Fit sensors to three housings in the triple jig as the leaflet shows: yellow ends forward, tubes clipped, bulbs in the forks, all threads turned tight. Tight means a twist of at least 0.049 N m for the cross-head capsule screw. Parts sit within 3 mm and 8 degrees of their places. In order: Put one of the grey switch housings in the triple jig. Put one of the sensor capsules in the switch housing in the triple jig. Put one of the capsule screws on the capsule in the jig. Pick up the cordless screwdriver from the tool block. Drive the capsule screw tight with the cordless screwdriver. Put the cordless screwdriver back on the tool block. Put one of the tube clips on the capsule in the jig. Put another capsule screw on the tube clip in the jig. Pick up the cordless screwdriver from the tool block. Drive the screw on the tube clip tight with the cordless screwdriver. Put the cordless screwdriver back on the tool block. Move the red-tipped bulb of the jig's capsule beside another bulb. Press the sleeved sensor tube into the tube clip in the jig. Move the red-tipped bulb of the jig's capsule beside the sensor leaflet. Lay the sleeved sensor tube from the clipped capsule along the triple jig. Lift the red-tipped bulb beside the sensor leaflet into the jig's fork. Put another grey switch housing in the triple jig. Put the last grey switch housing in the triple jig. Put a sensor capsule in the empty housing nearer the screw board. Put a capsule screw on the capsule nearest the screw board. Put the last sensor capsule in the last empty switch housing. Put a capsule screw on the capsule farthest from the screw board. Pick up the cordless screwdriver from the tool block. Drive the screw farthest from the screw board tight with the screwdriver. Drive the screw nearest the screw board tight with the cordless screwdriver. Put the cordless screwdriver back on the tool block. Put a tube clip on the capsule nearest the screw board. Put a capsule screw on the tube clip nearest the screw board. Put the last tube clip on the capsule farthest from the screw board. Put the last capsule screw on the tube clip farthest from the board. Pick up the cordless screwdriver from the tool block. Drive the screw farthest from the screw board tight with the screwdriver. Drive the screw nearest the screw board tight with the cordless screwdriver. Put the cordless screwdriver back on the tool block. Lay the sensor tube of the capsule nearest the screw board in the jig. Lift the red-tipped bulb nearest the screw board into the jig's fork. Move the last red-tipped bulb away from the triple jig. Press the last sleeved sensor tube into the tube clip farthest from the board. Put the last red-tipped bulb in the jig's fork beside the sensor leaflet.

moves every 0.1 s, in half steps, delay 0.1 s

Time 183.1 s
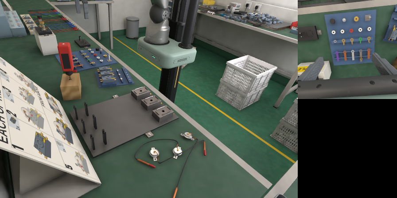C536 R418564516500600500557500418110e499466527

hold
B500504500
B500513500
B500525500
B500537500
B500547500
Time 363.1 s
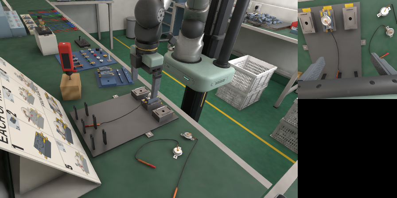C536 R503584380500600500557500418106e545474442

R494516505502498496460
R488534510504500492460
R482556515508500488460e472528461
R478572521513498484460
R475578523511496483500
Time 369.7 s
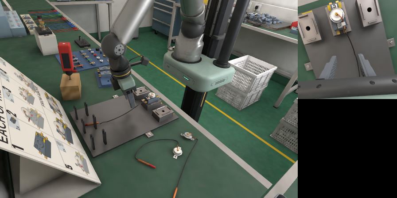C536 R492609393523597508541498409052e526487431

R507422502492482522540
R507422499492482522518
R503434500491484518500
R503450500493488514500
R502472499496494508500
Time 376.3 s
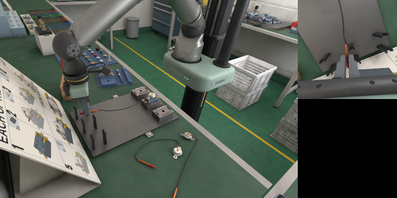C536 R457605370509600502529500404006e514505420

R504502486500472500500
R504504486500474500500
R500506487500476500500
R498506488500480500500
R497506490500484500500
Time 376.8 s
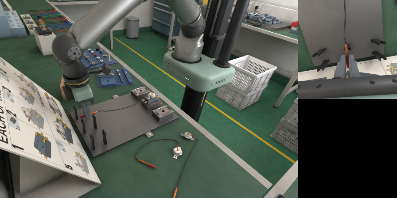C536 R458605367508600504548500413006e513507419

R498514494500490500500
R500522497
R500524497
R499518498
R500510500500500500509
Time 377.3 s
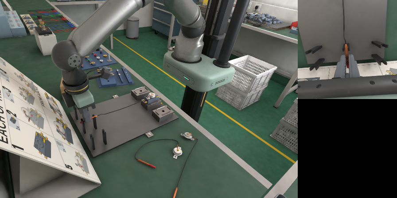C536 R458610365508600505557500418006e512510417

hold
R500506500
hold
hold
hold
hold
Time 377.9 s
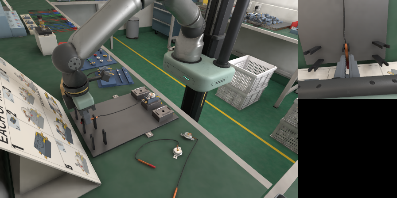C536 R458611365508600505557500418006e512511417

R501502502
hold
hold
R501502502500500500510
R501502502500500500509
hold
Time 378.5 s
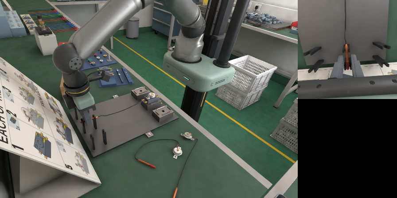C536 R458611365508600505557500418016e512511417

hold
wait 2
R500484500
R500468500
R500456500
R502454506
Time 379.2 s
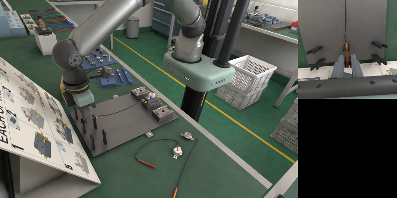C536 R458608365507600505557500418015e512509418

R508466540498504501500
R514482577500506503500
R517494598500508503500
R518502602498508501524
R518504605498508501500
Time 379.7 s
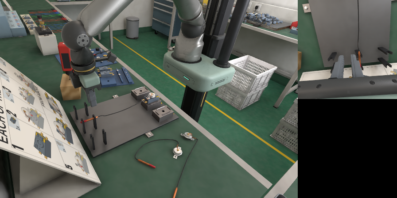C536 R461601379506600504554500416015e517495427

R516504604500510503500
R512504605500510503500
R506506604498508501500
R502506605498508501500
R496504605501508502500e504478539
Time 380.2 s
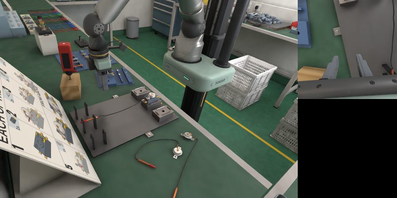C536 R464602408504600501546499411039e520483441

R491504604501508502500e501482536
R487506602500510503500
R484506605500510503500
R481504602500508503500
R480508600500508503500
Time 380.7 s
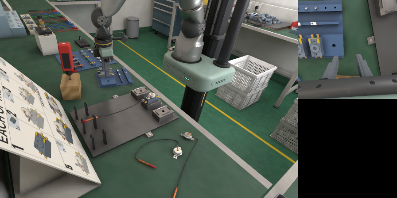C536 R461603438502600500539500408039e519478453

R482514594500508503500
R489526561
R496534527500502500500
R498524507
hold
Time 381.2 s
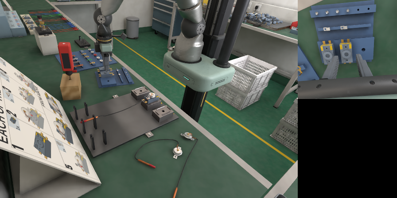C536 R457609457500600500534500406039e512479460

hold
R500516500
R500532500
R500536500
R500528500
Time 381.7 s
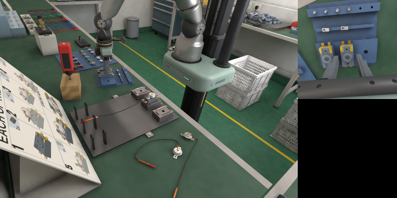C536 R457614457500600500534500406039e509481459

R500518500
hold
R500502500
R500502500500500500481
R500500500
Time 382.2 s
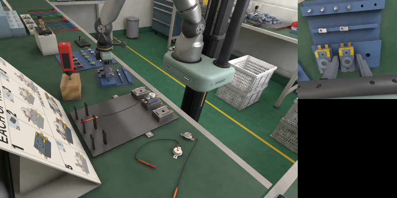C536 R457618457500600500534500406039e506483459

hold
hold
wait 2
R500486500
R500468500
R500448500
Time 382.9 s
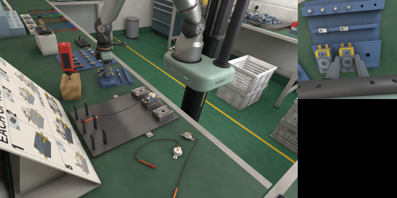C536 R457617457500600500533500406030e507483459

R505434496
R523432481500496500500
R546444464500492500500
R563464450502490499500
R572482443502488499500
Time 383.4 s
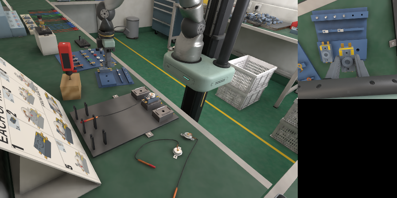C536 R462601453500600500536500407030e521474462

R576492439500486500500
R576492439500486500500
R575492437499486498500
R575492437499486498500
R576494439500486500500
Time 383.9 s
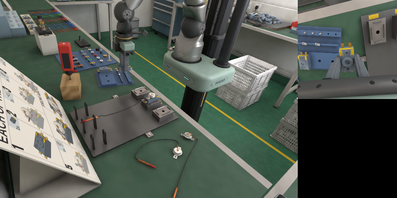C536 R483597437500600500548500412030e535469461

R573500441500488500500
R560526453499490498500
R541550465499492498500
R521554482
R508540494
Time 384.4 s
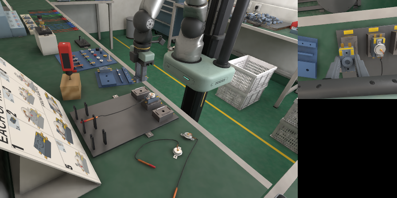C536 R501602423500600500557500418030e540469456

R500522500
hold
hold
hold
R500508500
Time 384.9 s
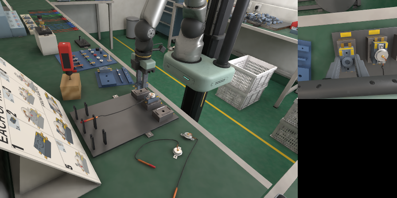C536 R502608422500600500557500418030e537471452

R501518502
R500520500
R500516500
R500514500
R500514500
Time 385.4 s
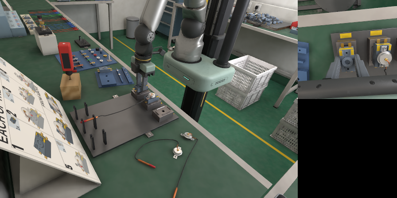C536 R502612422500600500557500418030e534473449

hold
hold
hold
R500500500500500500512
hold
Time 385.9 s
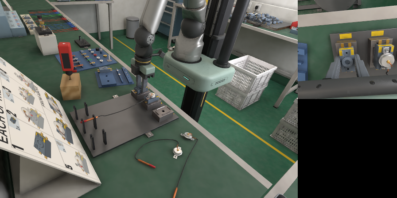C536 R502613422500600500557500418030e533474448

hold
hold
R500498500
R500484500
R500466500
R505442496500496500500
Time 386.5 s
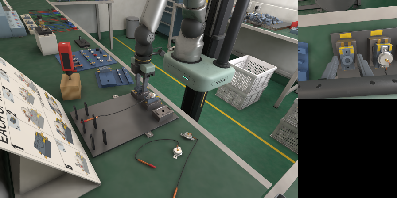C536 R502611422500600500557500418042e534473449

R509430489500490500500
R516454479500478500500
R523488468500468500500
R526502463502464499500
R529504463500462500497
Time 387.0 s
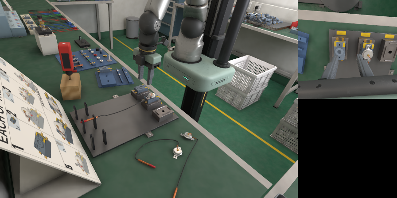C536 R506600417500600500572500431042e542468457

R529504463500462500500
R527504464500462500500
R526504463500462500500
R526504463500464500500e506506479
R529504463500464500500
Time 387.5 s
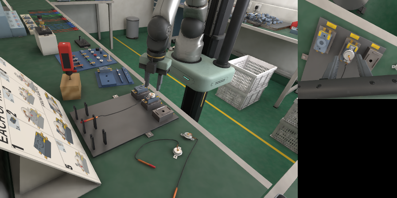C536 R514601406500600500592500461039e542470453

R529504463500464500500
R526504463500464500500
R526504463500462500500
R527504464499462498500
R527504464499464498500
